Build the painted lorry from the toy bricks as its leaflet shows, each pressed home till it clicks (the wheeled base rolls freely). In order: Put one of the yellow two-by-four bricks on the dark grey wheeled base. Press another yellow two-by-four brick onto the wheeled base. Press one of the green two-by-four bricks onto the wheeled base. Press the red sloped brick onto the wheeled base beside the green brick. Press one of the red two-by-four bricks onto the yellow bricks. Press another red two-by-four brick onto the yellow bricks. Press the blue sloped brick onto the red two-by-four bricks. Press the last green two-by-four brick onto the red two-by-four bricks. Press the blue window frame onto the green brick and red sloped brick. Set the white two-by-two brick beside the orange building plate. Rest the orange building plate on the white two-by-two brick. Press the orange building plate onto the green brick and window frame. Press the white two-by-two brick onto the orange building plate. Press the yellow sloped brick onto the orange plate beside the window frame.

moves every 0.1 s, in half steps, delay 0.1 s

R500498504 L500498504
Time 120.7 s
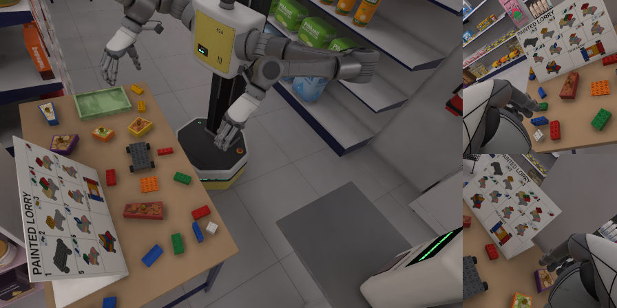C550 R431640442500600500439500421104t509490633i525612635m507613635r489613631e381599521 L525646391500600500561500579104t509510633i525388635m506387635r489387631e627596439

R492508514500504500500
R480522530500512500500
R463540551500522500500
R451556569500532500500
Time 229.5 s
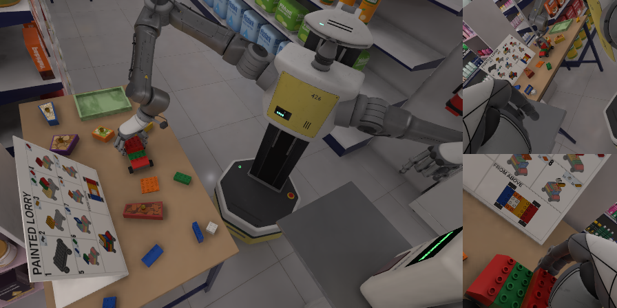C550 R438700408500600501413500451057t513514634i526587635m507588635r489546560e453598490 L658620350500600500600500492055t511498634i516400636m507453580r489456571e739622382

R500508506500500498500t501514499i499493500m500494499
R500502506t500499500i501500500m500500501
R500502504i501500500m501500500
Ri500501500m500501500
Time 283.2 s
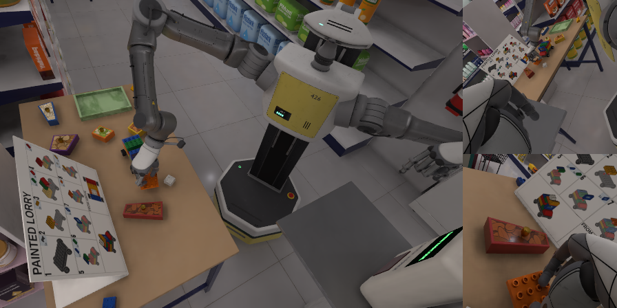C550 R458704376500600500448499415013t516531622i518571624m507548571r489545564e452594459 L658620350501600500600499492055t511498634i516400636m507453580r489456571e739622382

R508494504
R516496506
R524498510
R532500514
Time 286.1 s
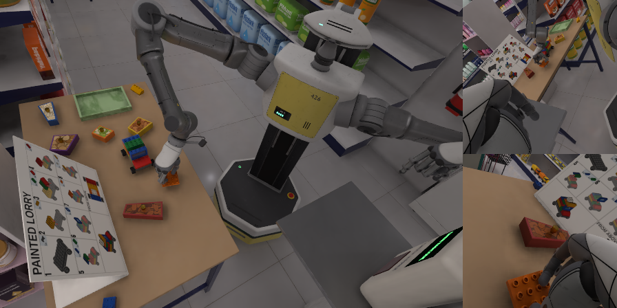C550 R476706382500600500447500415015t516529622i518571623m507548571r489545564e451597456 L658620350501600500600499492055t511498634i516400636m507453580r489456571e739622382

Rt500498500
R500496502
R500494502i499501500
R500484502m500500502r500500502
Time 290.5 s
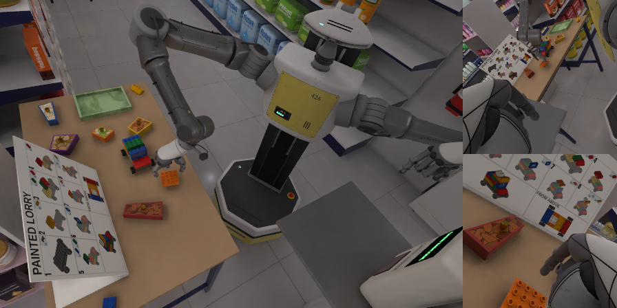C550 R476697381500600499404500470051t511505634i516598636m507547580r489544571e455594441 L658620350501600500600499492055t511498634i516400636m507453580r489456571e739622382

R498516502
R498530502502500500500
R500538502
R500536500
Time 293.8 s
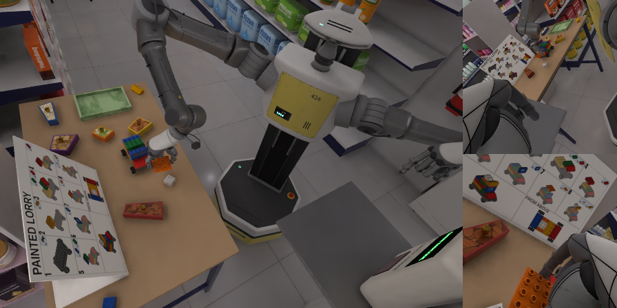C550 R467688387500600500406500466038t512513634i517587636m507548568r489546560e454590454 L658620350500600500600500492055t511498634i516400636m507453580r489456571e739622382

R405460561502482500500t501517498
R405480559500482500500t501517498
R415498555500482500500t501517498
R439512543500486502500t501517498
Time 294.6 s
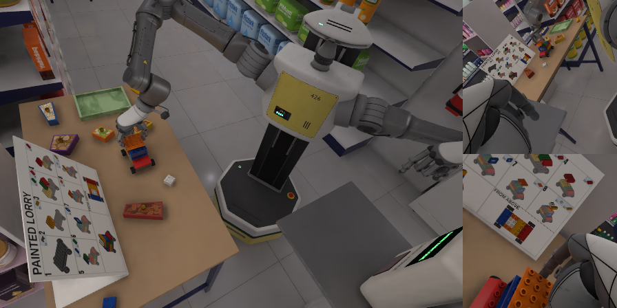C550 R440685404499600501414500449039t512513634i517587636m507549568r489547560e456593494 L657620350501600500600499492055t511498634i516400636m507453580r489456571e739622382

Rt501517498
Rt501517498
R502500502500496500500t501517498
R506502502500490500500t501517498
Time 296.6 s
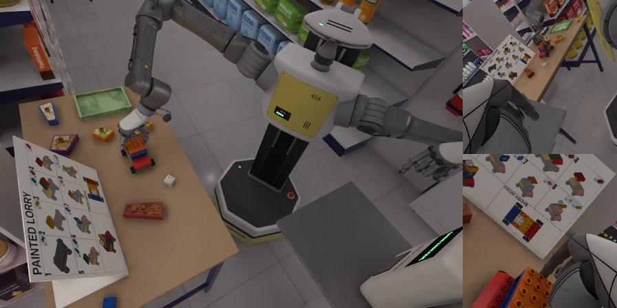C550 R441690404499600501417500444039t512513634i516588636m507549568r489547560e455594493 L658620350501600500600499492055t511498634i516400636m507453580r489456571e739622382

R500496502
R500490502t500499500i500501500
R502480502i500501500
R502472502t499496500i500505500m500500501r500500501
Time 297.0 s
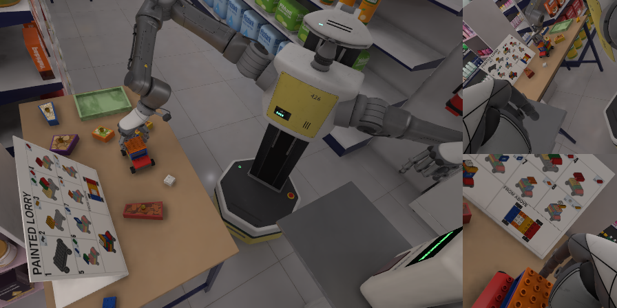C550 R441689404500600501417500444042t512511634i516590636m507549568r489547560e456594493 L658620350501600500600499492055t511498634i516400636m507453580r489456571e739622382

R500472502t499493500i500508500m500499506r500498505
R500478502t499494500i500506500r500499505
Rm500500506r500499506
Rm500500506r500499505
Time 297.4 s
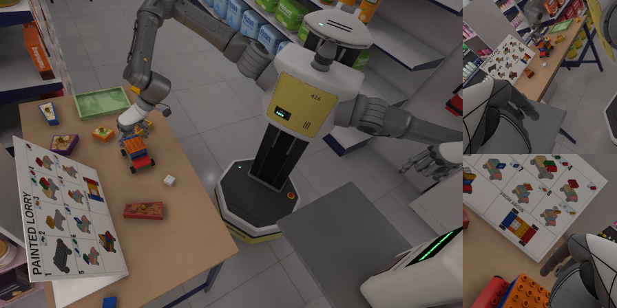C550 R441683405499600501417500444051t511505634i516597636m507548572r489545564e457593496 L658620350501600500600499492055t511498634i516400636m507453580r489456571e739622382

Rm500499506r500498505
hold
Rt500502500i500497500m500500502r500499502
Rt501506500i500494500m500500501
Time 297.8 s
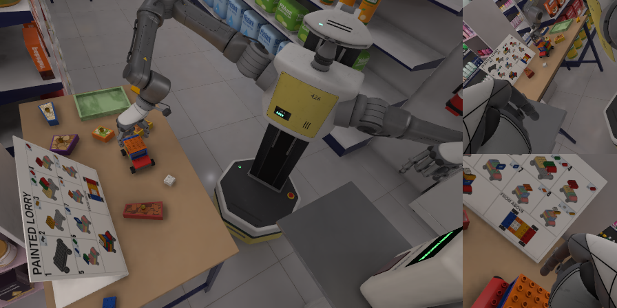C550 R441683404500600501417500444051t511505634i516597636m507547579r489544570e457593496 L658620350501600500600499492055t511498634i516400636m507453580r489456571e739622382

Rt501509500i500491500
Rt502511500i500490500
Rt502510500i500489500
Rt502510500i500489500
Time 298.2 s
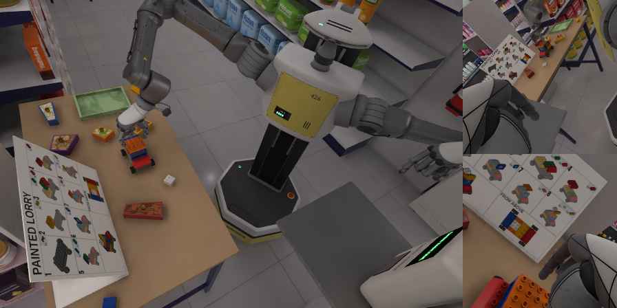C550 R441683404500600501417500444038t512513634i516588636m507547580r489543571e457593496 L658620350501600500600499492055t511498634i516400636m507453580r489456571e739622382

Rt501508500i500489500
Rt501507500i500489500
Rt501507500
Rt501509500i500494500
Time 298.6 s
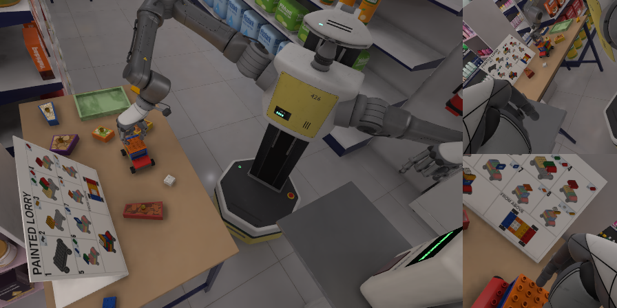C550 R441683404500600501417500444020t514524634i516574636m507547580r489543571e457593496 L658620350501600500600499492055t511498634i516400636m507453580r489456571e739622382

Rt500501500i500496499
Rt501512497i502484496m500500498r500500498
Rt500501500i500498500m499500500r500500501
Rt500502501m500500501r500500501
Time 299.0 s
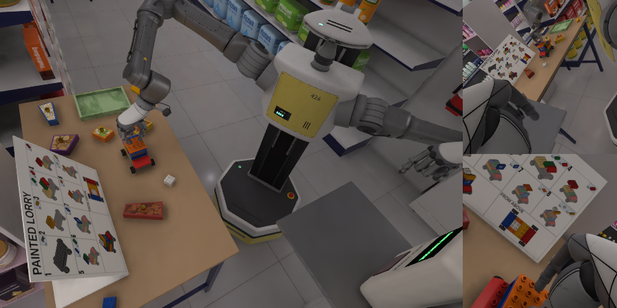C550 R441683404500600501417500444008t515531634i517565635m507547580r489543571e457593496 L658620350501600500600499492055t511498634i516400636m507453580r489456571e739622382

Rt499497501i499504501m500500501
Rt501512497i502489496m500500498r500500498
R500500502t501502500i500502500m500500499r499500500
R498506504m500500501r500500501
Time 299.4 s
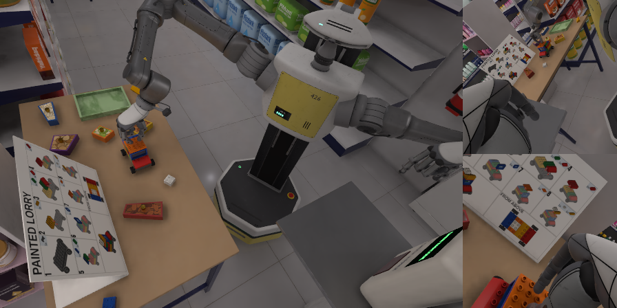C550 R441683404500600501417500444003t516535634i517562634m507547580r489543571e457593496 L658620350501600500600499492055t511498634i516400636m507453580r489456571e739622382

R496510504m500500501r500500501
R498510504
R500508502
R502508502
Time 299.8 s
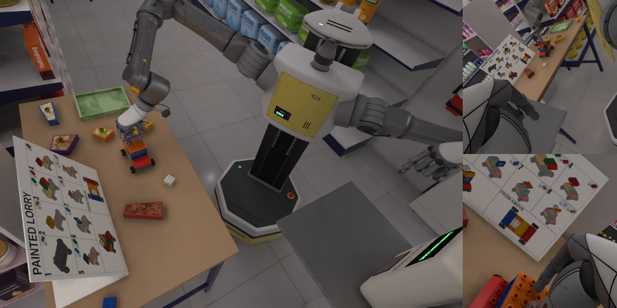C550 R440685405500600501417500444006t516535634i517566635m507547580r489543572e456594496 L658620350501600500600499492055t511498634i516400636m507453580r489456571e739622382

R500514502
R500524502
R500532504
R498540506i499501501
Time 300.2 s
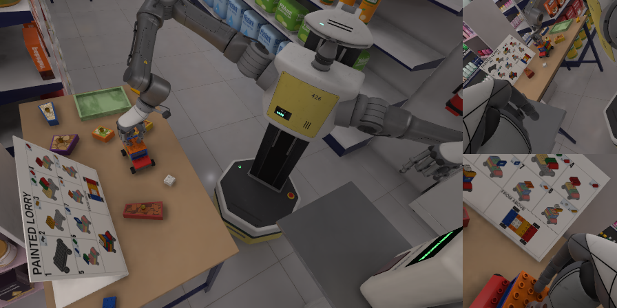C550 R441686404499600501417500444006t516535634i517566635m507547580r489543571e456594494 L658620350500600500600500492055t511498634i516400636m507453580r489456571e739622382

R496542508504500496500t500501500
R492540508510500490500t500505499i500497499m500500499r500500499
Rt501510498i501493498m500500496r500500497
R500538510502502502500t501510497r500500497
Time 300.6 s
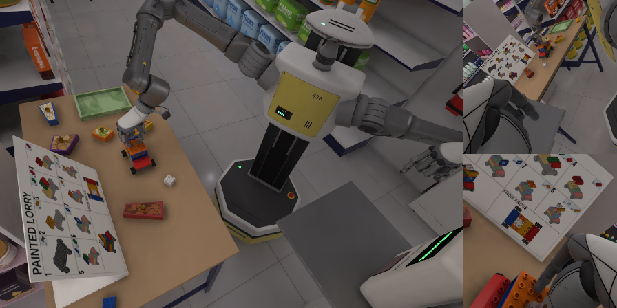C550 R441687404501600502417502444005t516535634i517565634m507547580r489543571e455594493 L659620350500600500600500492055t511498634i516400636m507453580r489456571e739622382

R502538512496500510500t501514496i501491498m500500497r500500497
R498536510492500514500t501513496i501492497m500500497r500500497
Rt501511497i501491497m500500497r500500497
R492536506506502496500t500509498i501491497m500500497r500500497
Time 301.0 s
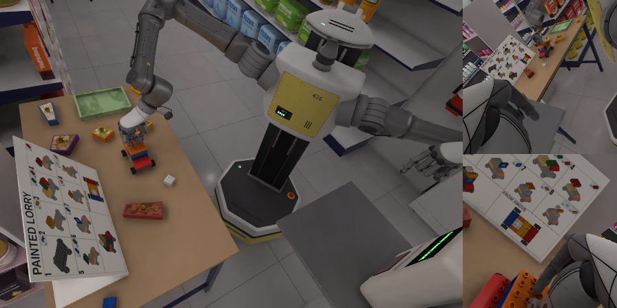C550 R441687404496600498418496443000t517540632i517563634m507547576r489543567e456594494 L659620350500600500600500492055t511498634i516400636m507453580r489456571e739622382

R490530504510502492500t500509498m500500497r500501497e494496478
R492522504t500509498m500500497r500501497e496496486
R496512506t500509498i501492498m500500497r500501497e500498494
R496504506t500508498i501494498m500500497r500501498e500500500
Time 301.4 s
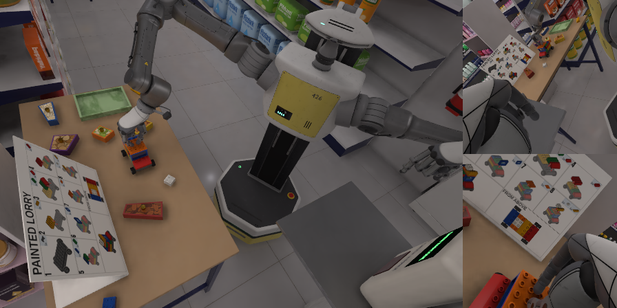C550 R441687404499600501417500444000t517539633i517562634m507548572r489544563e456594494 L658620350500600500600500492055t511498634i516400636m507453580r489456571e739622382

R498492504500500500500t500506498i501495498m500501497r500501498e502498506
R500476504t500504499i500498499r500502499
R502472504t500501500i500501501r500501500
R502484504t498492502i498508503m500499508r500498507
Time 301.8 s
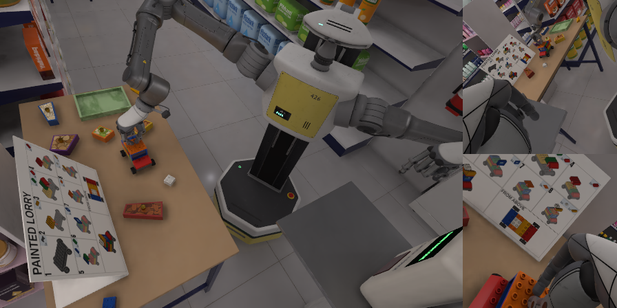C550 R440685405499600501417500444000t517543632i518559632m507548568r489546561e457593496 L657620350501600500600499492055t511498634i516400636m507453580r489456571e739622382

Ri499507502r500498507
Rm500499506r500499506
Rm500500502r500499505
Rm500500502
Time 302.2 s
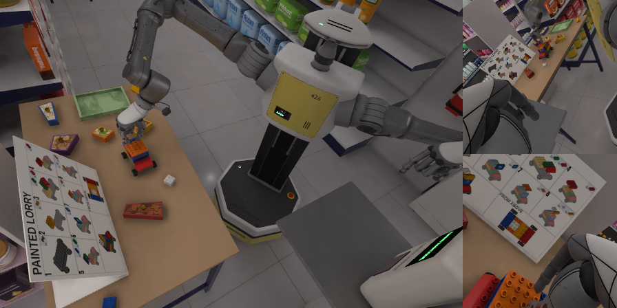C550 R440683405499600501417500444005t516536634i517567635m507547576r489544567e457593497 L658620350501600500600499492055t511498634i516400636m507453580r489456571e739622382

R502494502t499497500i499502500m500500502
R506478498500498500500t499494500i499506500m500500502
R514464492500496500500t499491500i500509500m499500502
R542476475500484500500t498490500i500510500m499500502
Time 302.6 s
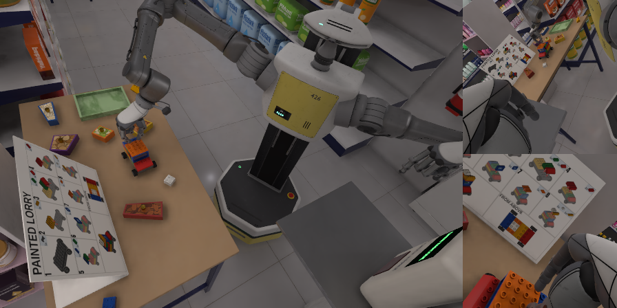C550 R441681405499600501418500443010t516532634i516569635m507547578r489543571e457593498 L658620350501600500600499492055t511498634i516400636m507453580r489456571e739622382

R571500457500472500500t498490500i500509500m500500502
R581526447500468500500e485484434
R581546447500466498500e485486418
R581552449498464498500t500499500
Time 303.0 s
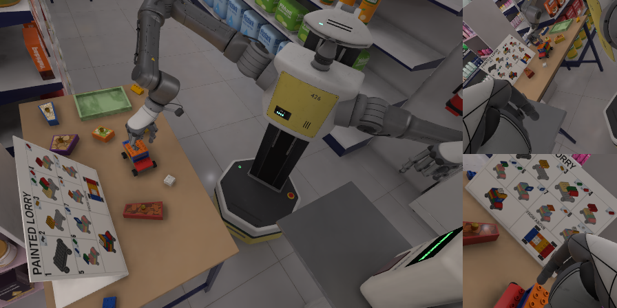C550 R454681396499600501429500430027t514521634i516581635m507547580r489543571e456591490 L658620350501600500600499492055t511498634i516400636m507453580r489456571e739622382

R579554453498462498500
R571554457498466500500
R559552465498474500500
R538542479498484498500
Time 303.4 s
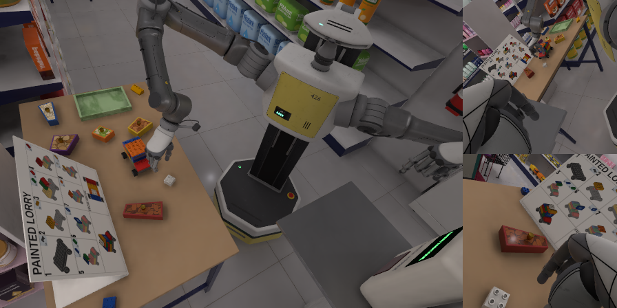C550 R471693385499600501450500413028t514520634i516581635m507547580r489543571e452592471 L658620350501600500600499492055t511498634i516400636m507453580r489456571e739622382

R516532494498492498500
R504516500
hold
hold
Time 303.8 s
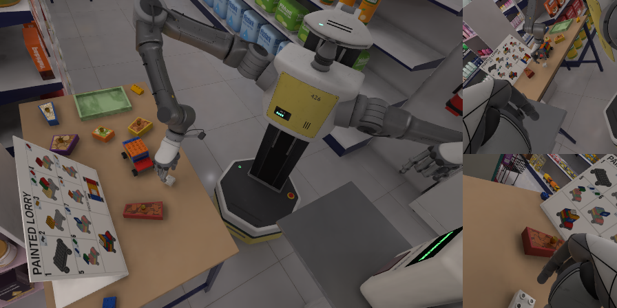C550 R476700382500600500457500410028t514520634i516581635m507547580r489543571e451595463 L658620350501600500600499492055t511498634i516400636m507453580r489456571e739622382

hold
R500516500
R498534500
R498540500e496520474
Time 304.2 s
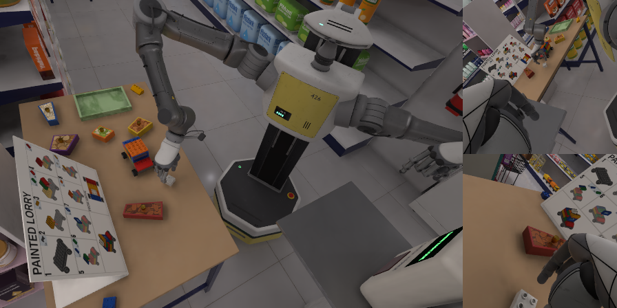C550 R476703381500600500457500410028t514520634i516581635m507547580r489543571e451596462 L658620350500600500600499492055t511498634i516400636m507453580r489456571e739622382

R500536502
R500524502
R500514502
hold
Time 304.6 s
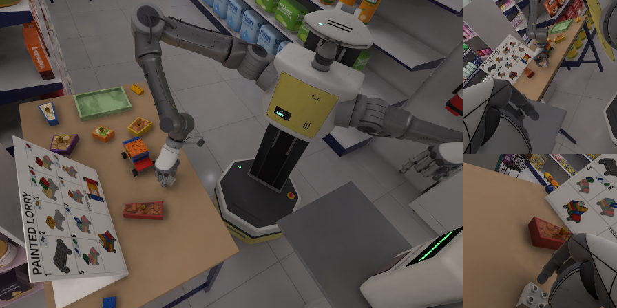C550 R476709381500600500457500410028t514520634i516581635m507547580r489543571e450600458 L658620350501600500600499492055t511498634i516400636m507453580r489456571e739622382

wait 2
Rt501503500i500497500
Rt501505500i500496500
Ri500496500
Rt501504500i500496500
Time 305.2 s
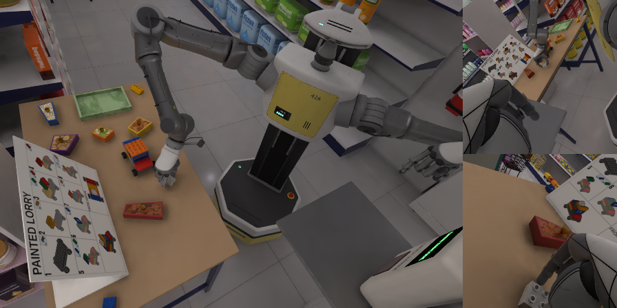C550 R476710381500600500457500410023t514523634i516578635m507547580r489543571e450601458 L658620350501600500600499492055t511498634i516400636m507453580r489456571e739622382

Rt501503500i500496500
Rt501503500i500496500
Rt501503500i500496500
Rt501503500i500496500
Rt501504500i500498500
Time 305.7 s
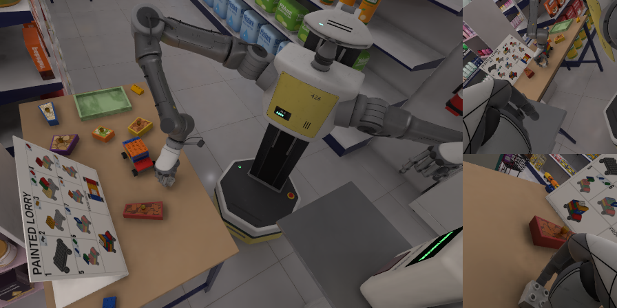C550 R476710381500600500457500410017t515527634i517573636m507547580r489543571e450601458 L658620350501600500600499492055t511498634i516400636m507453580r489456571e739622382

Rt500505499i500494499m500500499
Rt501513497i502487496m500500497r500500497
Rt502519495i503480494m500500496
Rt501518495r500500497
Rt501520494i502481494m500500497r500500497
Rt501520494m500500497r500500497
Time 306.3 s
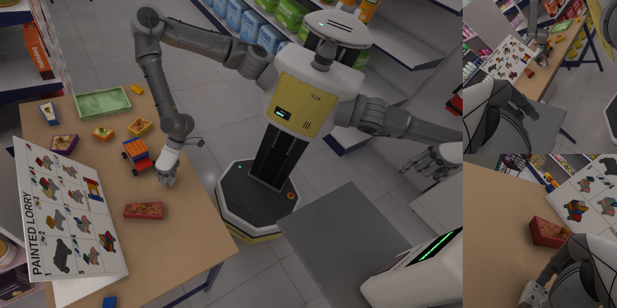C550 R476710381500600500457500410014t515529634i517571635m507547576r489543568e450601458 L658620350501600500600499492055t511498634i516400636m507453580r489456571e739622382

Rt501520494m500500497r500500497
Rt501519494m500500497r500501497
R498486504t501519494m500500497r500501497
R496466504500502500500t501519494m500500497r500501497
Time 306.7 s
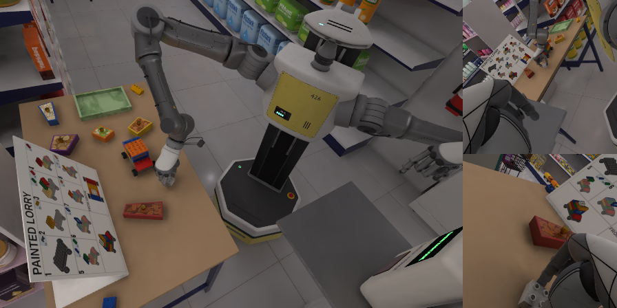C550 R476710381500600500457500410014t515529634i516571635m507547573r489543564e450601458 L658620350501600500600499492055t511498634i516400636m507453580r489456571e739622382

R486436512500506500500t501520495m500500497r500501498
R468410524500512500500t501520495m500501497
R451398537500520498500t501520495r500502499
R433404547500528498500t501520494
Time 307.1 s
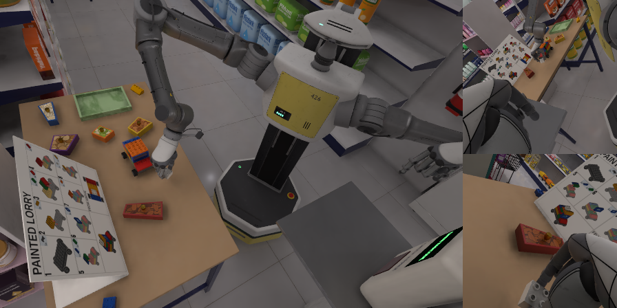C550 R472697384499600500453499412014t515529634i516571635m507548569r489545561e452594468 L658620350501600500600499492055t511498634i516400636m507453580r489456571e739622382

R417418553500532500500t501520494e522484602
R409434559502536500500t501520494
R407458561502538500500t501520494
R411488561502534500500t501520494
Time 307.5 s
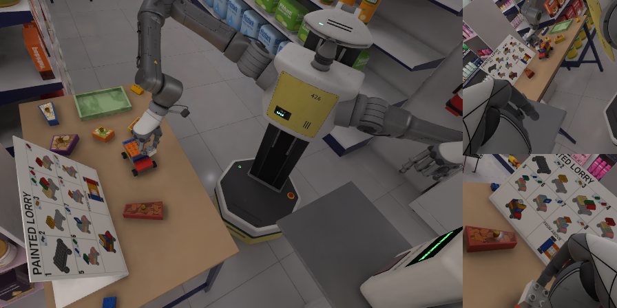C550 R455679395500600500433499425014t515529634i516571635m507548568r489546561e456590491 L658620350500600500600500492055t511498634i516400636m507453580r489456571e739622382

R431510549500526500500t501520494
R462522529500514502500t501520494
R484522512502506502500t500520494
Rt500520494
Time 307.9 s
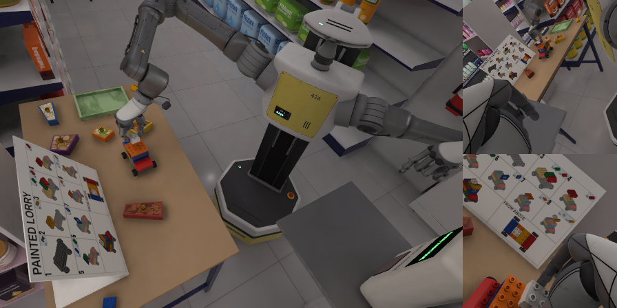C550 R440680405500600500420500439014t515529634i516571635m507548568r489546561e458594501 L657620350501600500600499492055t511498634i516400636m507453580r489456571e739622382

Rt500520494
Rt500520494
Rt500520494
R500506502t500520494
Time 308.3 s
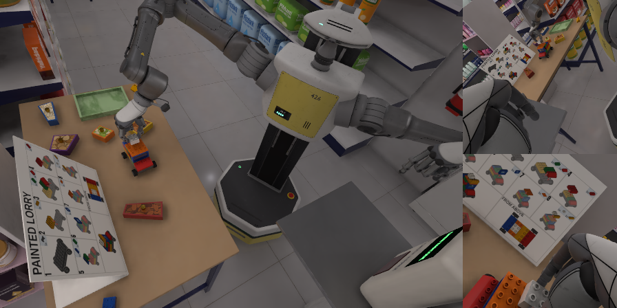C550 R440681405500600500420500440014t515529634i516571635m507548568r489546561e458594500 L658620350501600500600499492055t511498634i516400636m507453580r489456571e739622382

R500518502t500520494
R500520502t500520494
R502514502t500520494
R502506502t500520494
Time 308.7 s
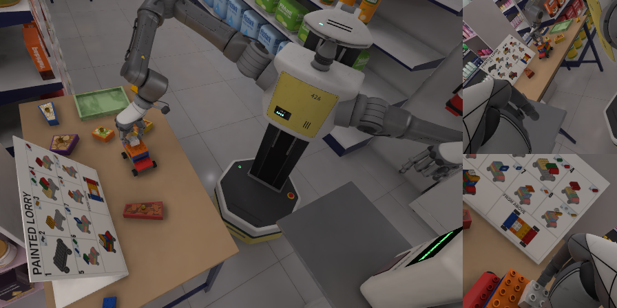C550 R440684405500600500420500440014t515529634i516571635m507548568r489546561e457594498 L658620350501600500600499492055t511498634i516400636m507453580r489456571e739622382

R500502502t500520494
R502502502t500520494
R504502504t500520494
Rt500520494
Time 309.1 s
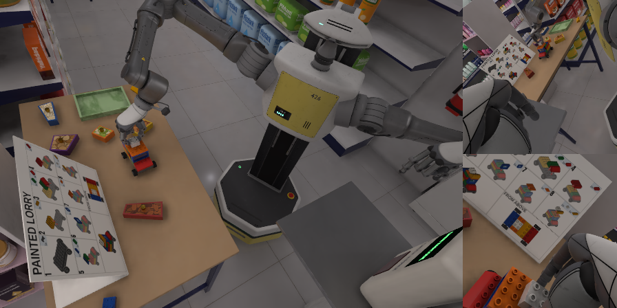C550 R440685405500600500420500440014t515529634i516571635m507548568r489546561e457594498 L658620350501600500600499492055t511498634i516400636m507453580r489456571e739622382

Rt500519494
Rt499519494
R500502502t499519494
Rt499519494
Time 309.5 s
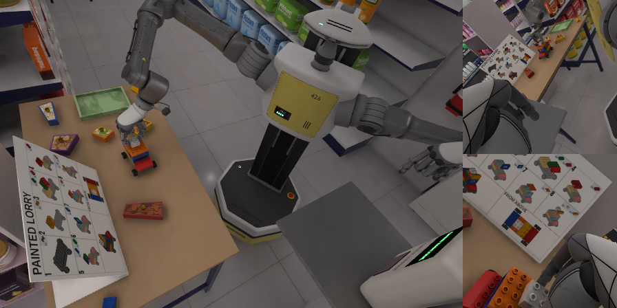C550 R440685405500600500420500440014t515529634i516571635m507548568r489546561e457594498 L658620350501600500600499492055t511498634i516400636m507453580r489456571e739622382

Rt499519494
R500504502t499519494
R502508502t499519494
R502508502t499519495
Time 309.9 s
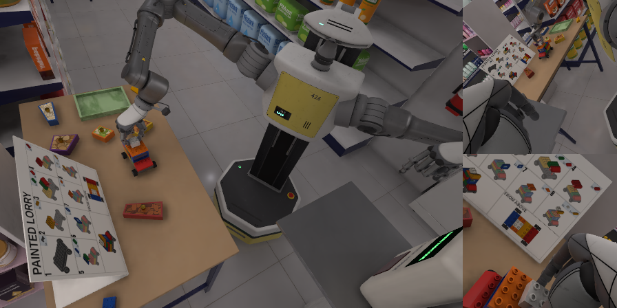C550 R440685405500600500420500440014t515529634i516571635m507548568r489546561e457594498 L658620350501600500600499492055t511498634i516400636m507453580r489456571e739622382

R500510504t499519495
Rt499519495
R500510504t499519495
Rt499519495
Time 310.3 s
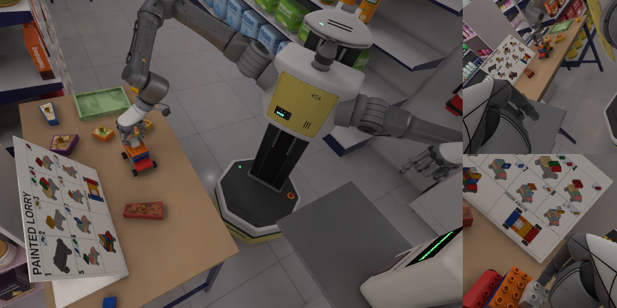C550 R440686405499600500420500440014t515529634i516571635m507548568r489546561e457594497 L658620350501600500600499492055t511498634i516400636m507453580r489456571e739622382

Rt499519495
Rt499519495
R500506504t499514497i502486497
R500504504t500504499i501496499
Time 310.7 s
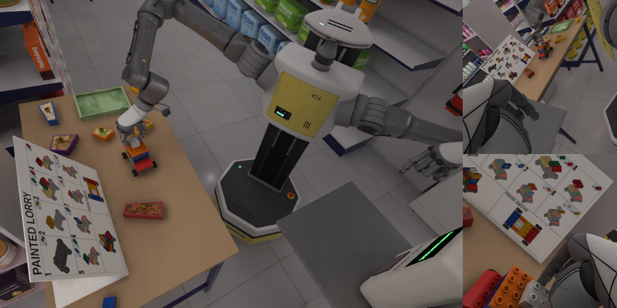C550 R440686405500600500420500440014t515529634i516571635m507548568r489546561e457594497 L658620350500600500600500492055t511498634i516400636m507453580r489456571e739622382

R500500504t500499500i500501500
hold
Rt500499500
Rt500499500i500501500
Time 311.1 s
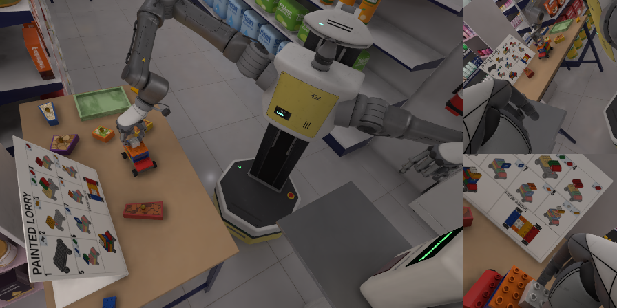C550 R440686405500600500420500440017t515527634i516573635m507548568r489546561e457594497 L658620350501600500600499492055t511498634i516400636m507453580r489456571e739622382

Rt499497500i500503500
Rt499492500i500508500m500499504r500499503
Ri500510500m500499506r500499506
Rt499496500i500510500m500500506r500499506
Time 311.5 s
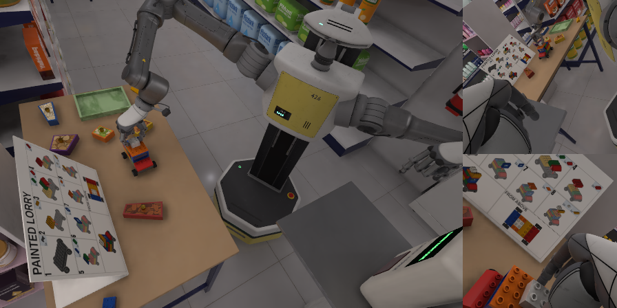C550 R440686405500600500420500440021t514524634i516576635m507548569r489546561e457594497 L658620350501600500600499492055t511498634i516400636m507453580r489456571e739622382

Ri500503500m499500507r500499506
R500496502i500499500m499500506r500498505
R500488502i500497500
R500480502m500500502
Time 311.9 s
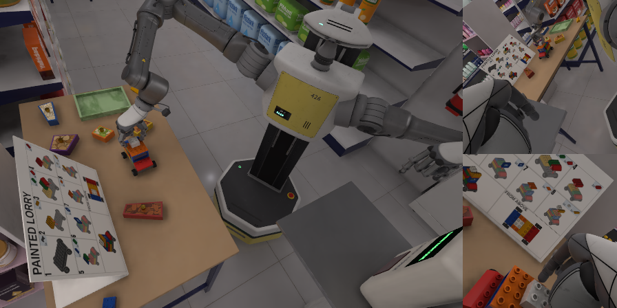C550 R440686405500600500420500440029t514520634i516583635m507547578r489544569e457594497 L658620350501600500600499492055t511498634i516400636m507453580r489456571e739622382

R502476502r500500501
R502474502
R500474502
R502476502
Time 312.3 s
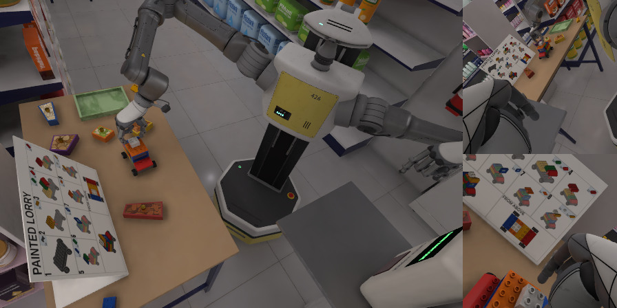C550 R440681405500600500420500440028t514520634i516582635m507547580r489543571e458594500 L658620350501600500600499492055t511498634i516400636m507453580r489456571e739622382

R510480514
R522488526
R524498530
R522508528
